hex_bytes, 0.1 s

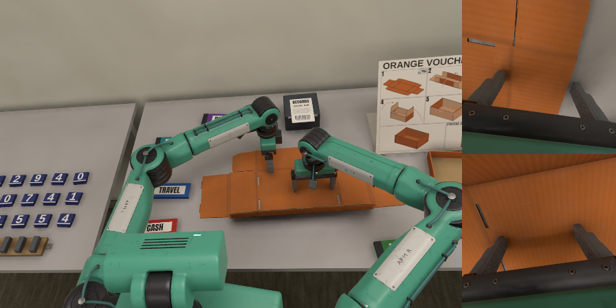R 115 1056 726, 0 100 1, -100 0 0, 102. L -12 1056 860, 0 100 -4, 1 4 100, 101. Base. Camera 1070, -10 76 64, 99 14 0

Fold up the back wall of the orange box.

8008008008008008001058017D67F280080080016D800800800
